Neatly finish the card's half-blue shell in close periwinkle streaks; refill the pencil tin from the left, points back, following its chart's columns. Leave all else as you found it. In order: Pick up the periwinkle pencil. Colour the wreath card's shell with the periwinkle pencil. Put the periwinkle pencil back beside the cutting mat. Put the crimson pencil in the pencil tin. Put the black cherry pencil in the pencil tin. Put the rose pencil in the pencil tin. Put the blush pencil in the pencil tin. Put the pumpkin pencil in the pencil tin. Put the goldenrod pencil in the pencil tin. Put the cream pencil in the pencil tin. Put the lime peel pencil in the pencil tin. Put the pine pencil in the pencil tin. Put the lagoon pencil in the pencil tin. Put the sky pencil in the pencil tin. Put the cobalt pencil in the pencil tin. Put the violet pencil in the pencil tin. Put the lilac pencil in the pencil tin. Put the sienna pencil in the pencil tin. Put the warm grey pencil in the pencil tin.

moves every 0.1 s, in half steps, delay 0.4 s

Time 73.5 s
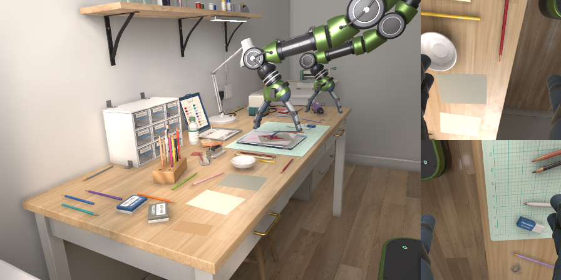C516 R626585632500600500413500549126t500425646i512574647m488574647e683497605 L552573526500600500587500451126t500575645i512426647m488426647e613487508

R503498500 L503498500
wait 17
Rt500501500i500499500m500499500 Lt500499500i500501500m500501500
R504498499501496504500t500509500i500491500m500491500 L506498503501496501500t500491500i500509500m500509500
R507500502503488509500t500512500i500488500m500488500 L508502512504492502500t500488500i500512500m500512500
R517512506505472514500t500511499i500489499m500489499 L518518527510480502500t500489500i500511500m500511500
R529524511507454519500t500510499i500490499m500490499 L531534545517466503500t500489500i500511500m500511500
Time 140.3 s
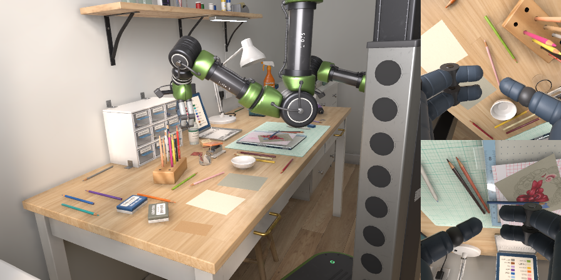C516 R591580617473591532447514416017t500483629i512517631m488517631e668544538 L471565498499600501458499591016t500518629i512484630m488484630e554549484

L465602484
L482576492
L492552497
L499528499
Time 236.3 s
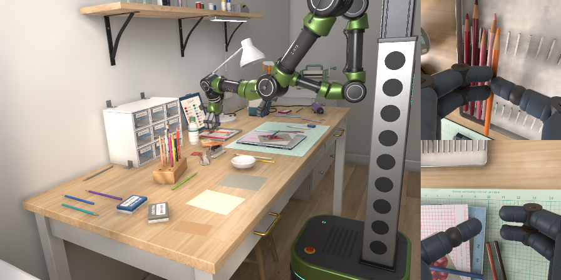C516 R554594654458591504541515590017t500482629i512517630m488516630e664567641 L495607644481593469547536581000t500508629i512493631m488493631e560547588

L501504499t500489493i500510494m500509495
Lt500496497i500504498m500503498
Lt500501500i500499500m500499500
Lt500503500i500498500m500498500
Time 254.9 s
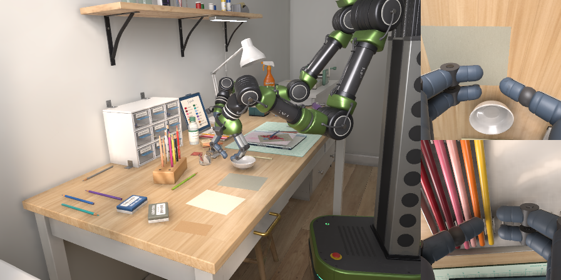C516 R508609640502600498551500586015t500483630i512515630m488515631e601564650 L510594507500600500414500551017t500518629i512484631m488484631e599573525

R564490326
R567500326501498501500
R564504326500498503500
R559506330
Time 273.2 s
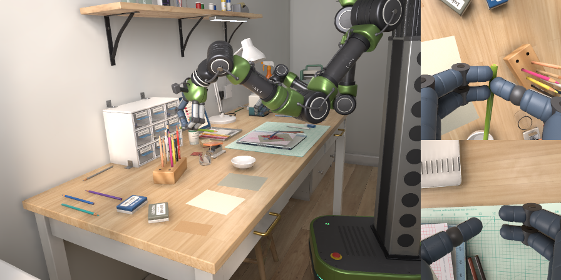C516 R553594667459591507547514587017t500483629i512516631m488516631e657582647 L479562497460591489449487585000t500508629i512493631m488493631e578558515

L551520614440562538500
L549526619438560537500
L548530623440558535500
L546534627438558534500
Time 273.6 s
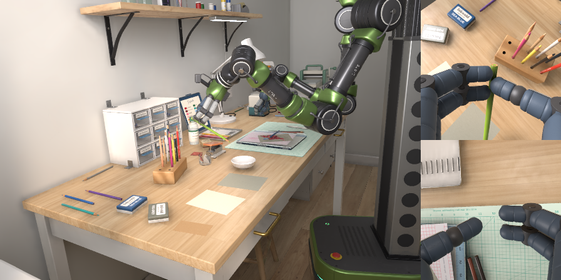C516 R553594667459591507547514587017t500483629i512516631m488516631e657582647 L486561513434573482486511598000t500508629i512493631m488493631e592570526

L545536631438556534500t500487492i500514490
L545540637438554531500
L545544640440552527500
L544546643440552524500
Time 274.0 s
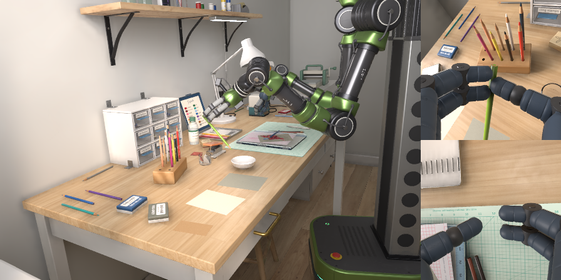C516 R553594667459591507547514587017t500483629i512516631m488516631e657582647 L494566533415551486513545588000t500508629i512493631m488493631e609578535

L543548644439550520500
L542550645437550515500
L539550645439550511500
L536550645438550507500
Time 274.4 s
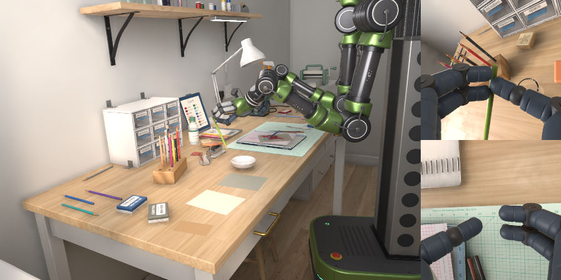C516 R553594667459591507547514587017t500483629i512516631m488516631e657582647 L500573556406534498526575561000t500508629i512493631m488493631e624581540

L535550644436550500500
L533548642432552495500
L532546638431552491500
L528544634428554488500
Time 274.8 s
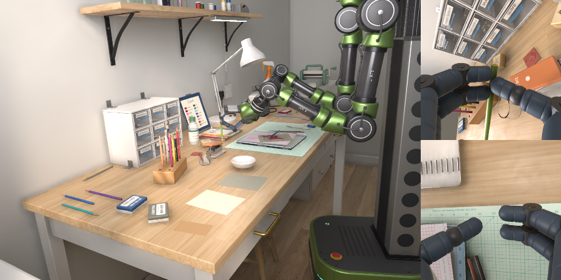C516 R553594667459591507547514587017t500483629i512516631m488516631e657582647 L506581581405529514531593521000t500508629i512493631m488493631e628581542

L526542629425556483500
L524538621424558478500
L520536614424560475500
L517532602427562473500
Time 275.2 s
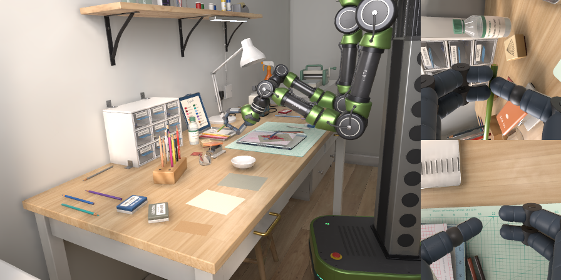C516 R553594667459591507547514587017t500483629i512516631m488516631e657582647 L511589605413541528534590474000t500508629i512493631m488493631e621580549

L513528595427566470500
L512524585430568467500
L508520575433570464500
L505518564437570463500
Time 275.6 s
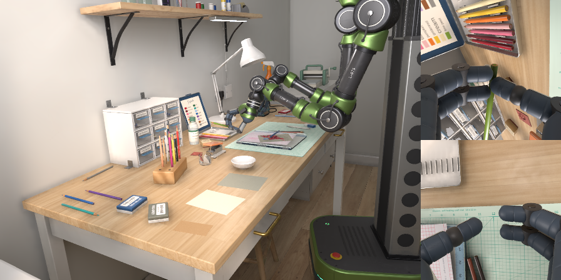C516 R553594667459591507547514587017t500483629i512516631m488516631e657582647 L515597624431564532527565429000t500508629i512493631m488493631e609575563

L503514555440572460500
L499512542444572459500
L498508530450570456500
L495506515459564459500
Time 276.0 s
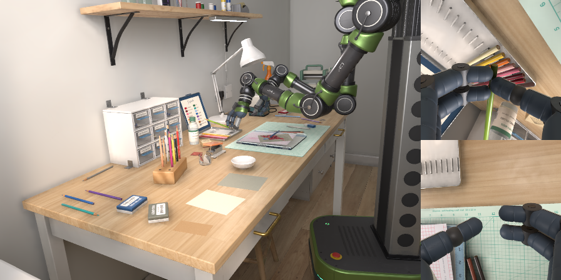C516 R553594667459591507547515587017t500483629i512516631m488516631e657582647 L516601638457587524503528404000t500508629i512493631m488493631e598564579

L496504504468554464500
L496506496479542473500
L496508493488528481500
L499508493495516489500
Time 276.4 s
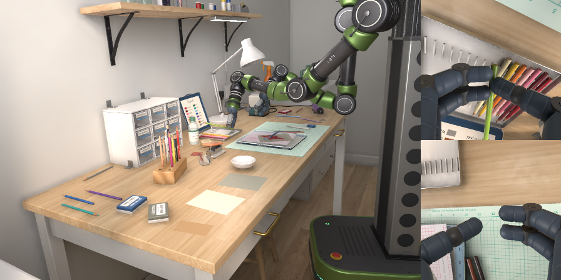C516 R553594667459591507547515587017t500483629i512516631m488516631e657582647 L516604644487599508467503406000t500508629i512493631m488493631e588549592

hold
hold
hold
hold
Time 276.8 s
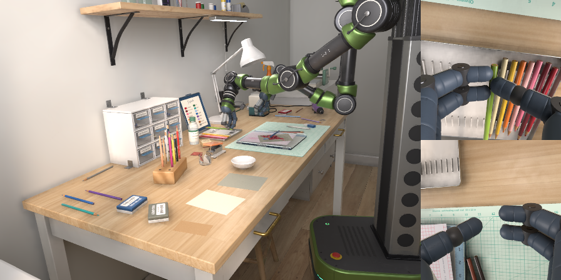C516 R553594667459591507547515587017t500483629i512516631m488516631e657582647 L516605643501600499449500414000t500508629i512493631m488493631e583541596

hold
hold
L500498494
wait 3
Lt500487493i500515489m500512492
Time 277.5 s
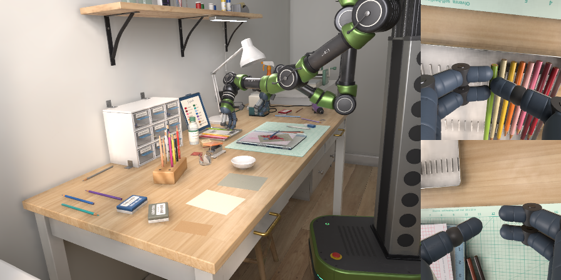C516 R553594667459591507547515587017t500483629i512516631m488516631e657582647 L516605643502600499449500414000t500508629i512493631m488493631e583541596

hold
hold
L501506499t500487491m500505497
L499514499
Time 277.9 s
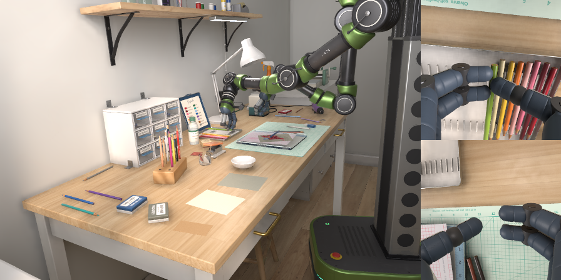C516 R553594667459591507547515587017t500483629i512516631m488516631e657582647 L516605643502600499449500414000t500508629i512493631m488493630e583541596

L497522500
L497524500500500500500
L500520500t500485489i500511495
L500514500m500506497
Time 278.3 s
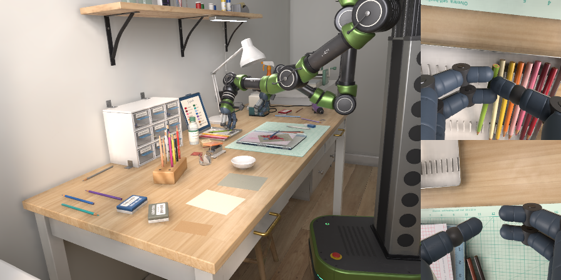C516 R553594667459591507547515587017t500483629i512516631m488516631e657582647 L516607643502600499449500414000t500508630i512494630m488500627e583540596

Lm500506498
L501504499t500490492i500507497
Lt500495495i500502499m500501500
Lt500504500i500493502m500493503
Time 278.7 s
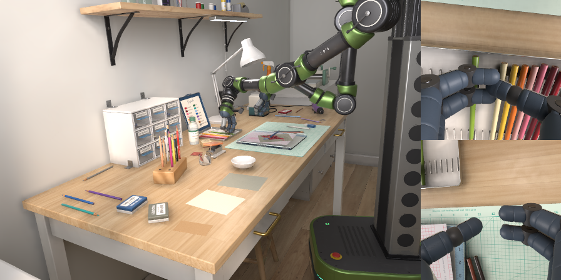C516 R553594667459591507547515587017t500483629i512516631m488516631e657582647 L515610643502600498449500414000t500503627i512499627m488499626e581537597

Lt500511502i500488503m500488503
Lt500510502i500488503m500488503
Lt500508502
Lm500496501
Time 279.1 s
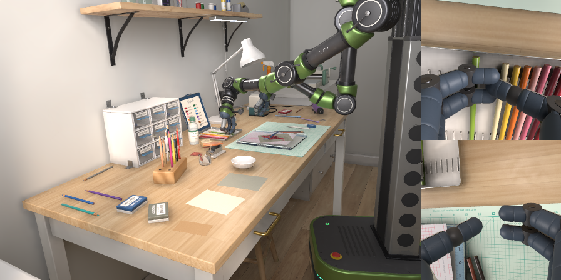C516 R553594667459591507547515587017t500483629i512516631m488516631e657582647 L515611643502600498449500414000t500505627i512498628m488498627e581537597

hold
hold
hold
L502492490497500500500
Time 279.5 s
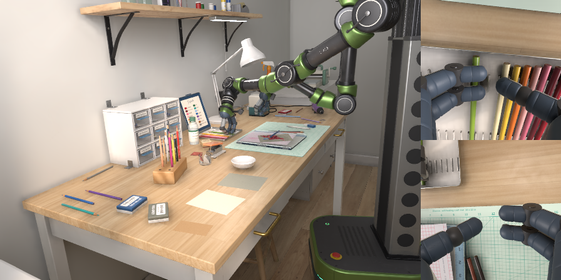C516 R553594667459591507547515587017t500483629i512516631m488516631e657582647 L515611643502600499449500414011t500515629i512486631m488487630e581537598

L501484480496502501500
L498478452492506500500
L498474425486514500500t500503500i500497500m500497500
R502492493 L501470397485526495500t500502500
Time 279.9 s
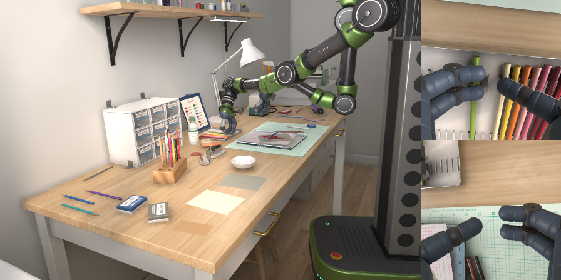C516 R553594667459591507547515587017t500483629i512516631m488516631e657582647 L515611643502600498449500414012t500515629i512486631m488486630e581537597

R499488484 L509468379485536495500i500498500
R491496467 L516468366490546496500
R474510450 L520468362494552497500
R444526438504502496500 L523470356499558499500
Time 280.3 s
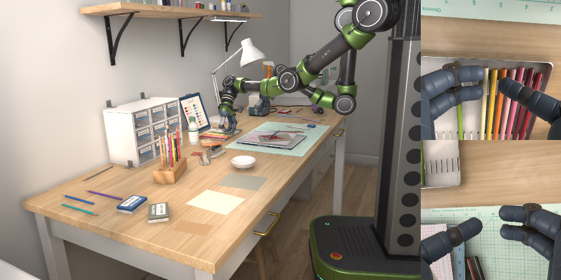C516 R553594667459591507547515587017t500483629i512516631m488516631e657582647 L514607633502600492443494418016t500517630i512484631m488484630e584547591

R411536433509502492500 L526470354501560504500
R380534443518502478500 L529474351501560510500
R358526458523504467500 L532474348502560517500
R348508476521506458500 L536472347504558524500
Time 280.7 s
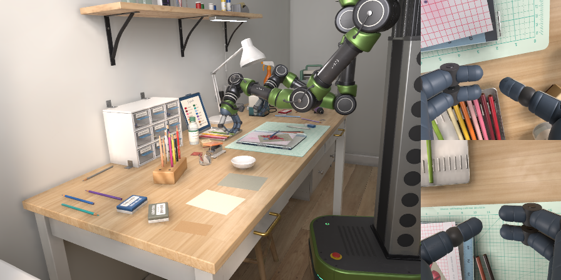C516 R549595660459591508548514587017t500483629i512516631m488516631e656582648 L517602611501599487423493437017t500517630i512484631m488483631e595565574

R352496489510508458500 L541472348505556531500
R371490501490508460500 L546470357508548537500
R396492510473506468500 L550470373509540541500
R428506514464504476500 L549476398512528538500
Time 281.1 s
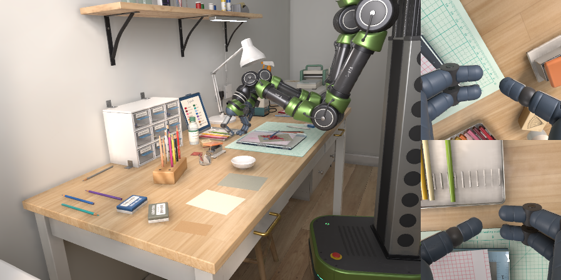C516 R528600653475595519550496586017t500483629i512516631m488516631e631578650 L522598586490599491406487467017t500517630i512484631m488483631e611577555

R453518514466504485500 L544486425513518531500
R476528509478502491500 L532498453512508522500
R489526505 L521506472508502514500
R497520503494500500500 L512506486
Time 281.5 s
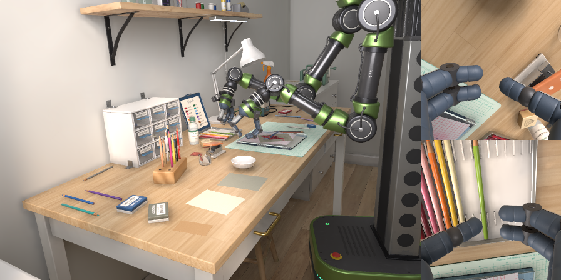C516 R509600653496599510552494585017t500483629i512516631m488516631e604566653 L529593565468595501406468490017t500517630i512484631m488483631e637582539

L506504494503500503500
hold
hold
hold
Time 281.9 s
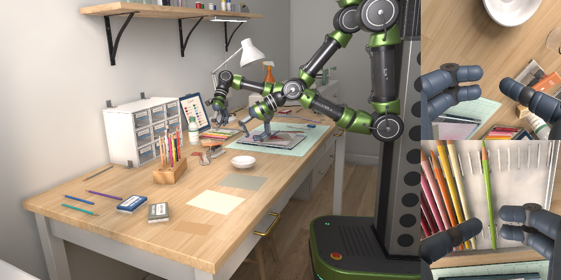C516 R506604654500600500553500585017t500483629i512516631m488516631e599562656 L533593559459591507409459491017t500517630i512484631m488483631e650581535

hold
hold
hold
L501500501
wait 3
R503510497
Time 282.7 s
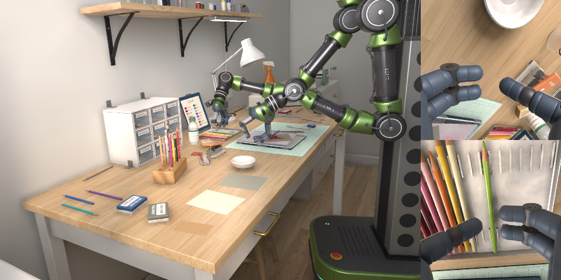C516 R506605654500600499553501585017t500483629i512516631m488516631e600562656 L533594559459591508409459491017t500517630i512484631m488483631e650581535

R504520496501498499500
R506530494
R506532494
R506528497
R504520499
R503512500
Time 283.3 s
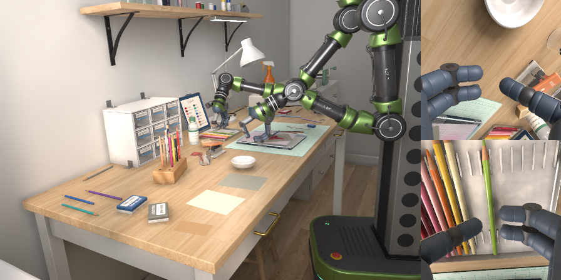C516 R506607654500600500552500585017t500483629i512516631m488516631e600563656 L533594559459591508409459491017t500517630i512484631m488483631e650581535

hold
hold
hold
Rt500505500i500495500m500494499
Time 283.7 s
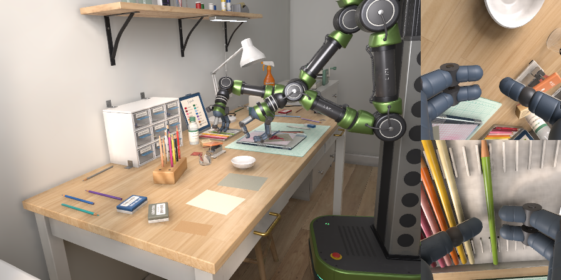C516 R507612653501600500552500585017t500483629i512516631m488516631e601563656 L533594559459591508409459491017t500517630i512484631m488483631e650581535

hold
Rt500505500i500495500m500495500
Rt500505500i500495500m500495500
Rt500505500i500495500m500495500
Rt500505500i500495500m500495500
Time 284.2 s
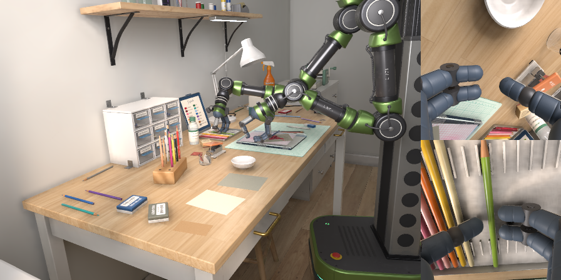C516 R507612653500600500552500585010t500486629i512513631m488512630e601563656 L533594559459591508409459491017t500517630i512484631m488483631e650581535

Rt500505500i500495500m500501500
Rt500504497i500497498m500496498
Rt500509492i500492494m500492494
hold
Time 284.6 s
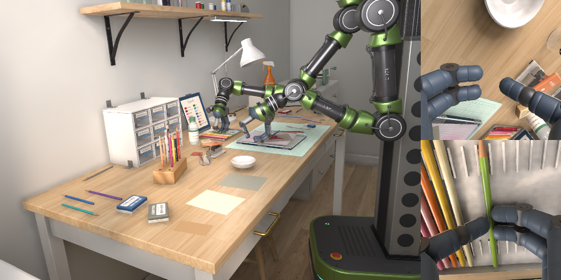C516 R507612653500600500552500585000t500491629i512508631m488508631e601563656 L533594559459591508409459491017t500517630i512484631m488483631e650581535

R500500500t500510493i500490493m500490495
R500502500t500511493
Ri500490493
R503502500t500512492i500489493m500490495
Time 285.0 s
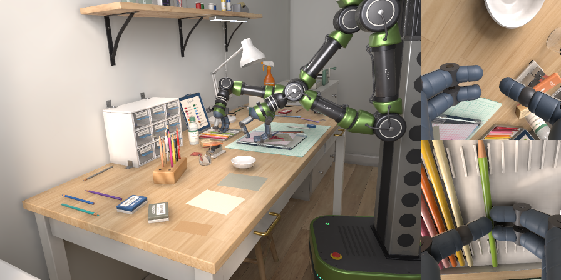C516 R507612653501600500552500585000t500492628i512508631m488508630e601563656 L533594559459591508409459491017t500517630i512484631m488483631e650581535

hold
hold
R503498500t500513491i500488492m500489494
R503496500
R503490500
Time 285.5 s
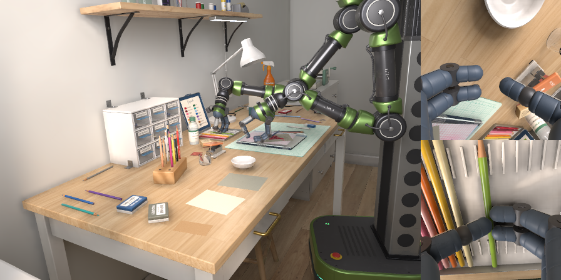C516 R506612653500600500552500585000t500492628i512508631m488508630e601563656 L533594559459591508409459491017t500517630i512484631m488483631e650581535

R501484499
R501474499t500514491i500487491m500488494
R501468499
R500468500
R499470501499498501500
R494480497490498507500
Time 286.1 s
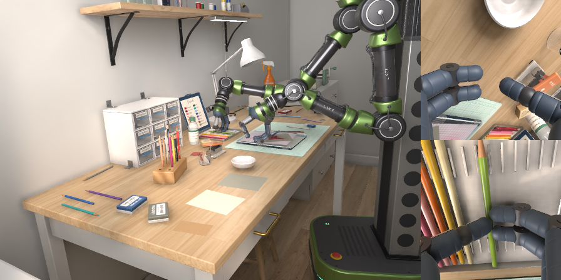C516 R507610653500600500552500585000t500492629i512508631m488508630e601563656 L533594559459591508409459491017t500517630i512484631m488483631e650581535

R490490493481498512500
R485494490473500518500
R483492488468500519500
R486500491474500516500
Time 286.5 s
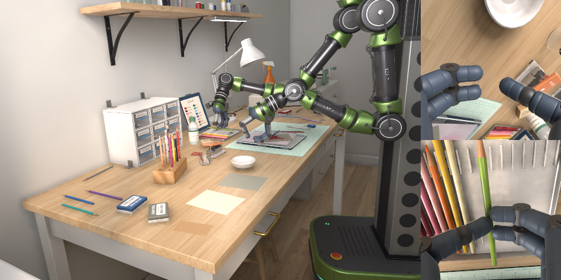C516 R506605653499600499552502586000t500492629i512507631m488507631e600563656 L533594559459591508409459491017t500517630i512484631m488483631e650581535

R492508494483500511500
R497512497491500505500
hold
hold
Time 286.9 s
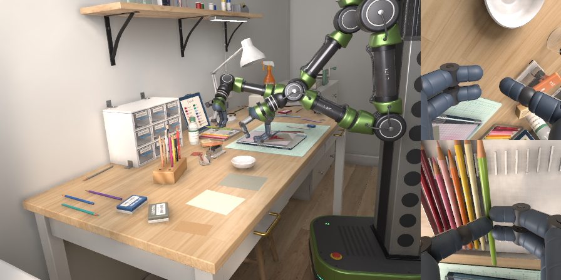C516 R503604651490598483550520584000t500492629i512507631m488507631e602564658 L533594559459591508409459491017t500517630i512484631m488483631e650581535

hold
R503506497
R503516494
R503522494
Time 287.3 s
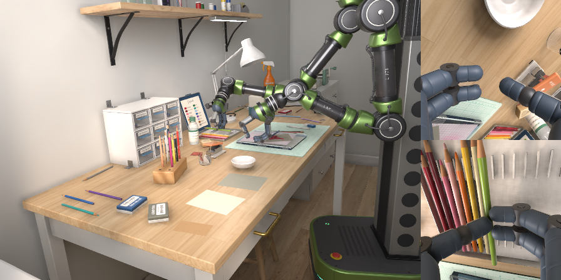C516 R502606651488597479550524583000t500492629i512507631m488507631e602564659 L533594559459591508409459491017t500517630i512484631m488483631e650581535

R503524494500502500500
R503520497
R501514499
R501508499
Rt500511493i500490493m500491495
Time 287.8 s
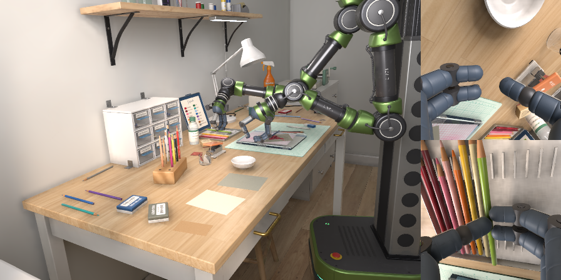C516 R503609650488597479550524583000t500492629i512507631m488507631e603564659 L533594559459591508409459491017t500517630i512484631m488483631e650581535

Rt500504498i500496498m500497499
R501500501t500499500i500501500m500501500
Rt500498500i500502500m500502500
Rt500496500i500504500m500504500
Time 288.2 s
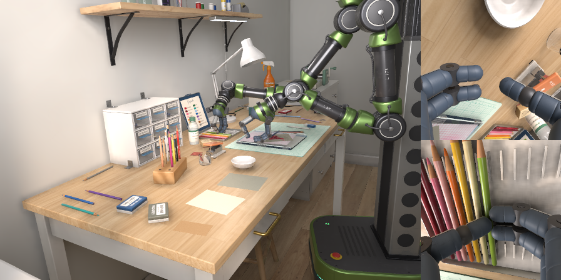C516 R503611650488597479551524583000t500492629i512507631m488507631e603565658 L533594559459591508409459491017t500517630i512484631m488483631e650581535

Rt500495500i500505500m500505500
R501498499t500495500i500506500m500505500
Rt500496500i500504500
hold
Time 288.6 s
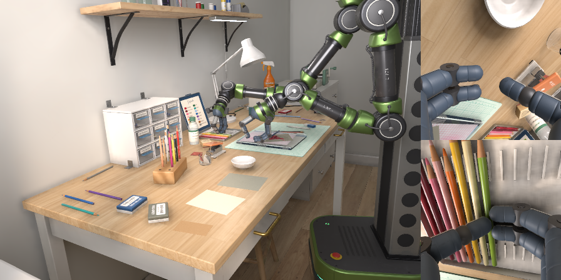C516 R503612650488597479551524583000t500491629i512508631m488508631e603565659 L533594559459591508409459491017t500517630i512484631m488483631e650581535

hold
hold
hold
hold
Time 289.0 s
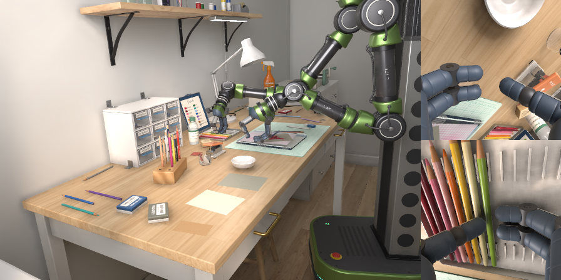C516 R503612650488597479551524583011t500486629i512514631m488513631e603565658 L533594559459591508409459491017t500517630i512484631m488483631e650581535

hold
hold
hold
hold
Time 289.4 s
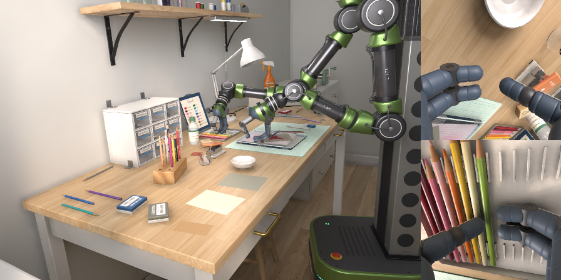C516 R503612650488597479551524583012t500485629i512514631m488514631e603565658 L533594559459591508409459491017t500517630i512484631m488483631e650581535

R503486497
R507474490498502504500t500497501i500502500m500503500
R519464474498506513500
R538464461497512523500t500498500
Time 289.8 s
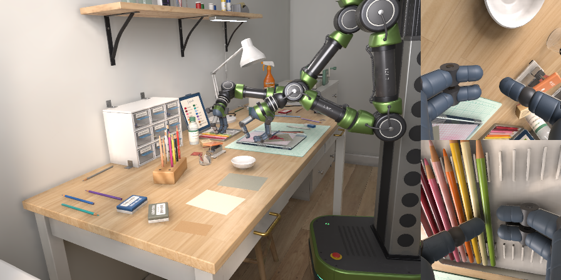C516 R503612650488597479551524583012t500485629i512514631m488514631e603565658 L533594559459591508409459491017t500517630i512484631m488483631e650581535

R566466465495522530500
R592466481493528537500
R617462516492534538500
R630456550495538538500
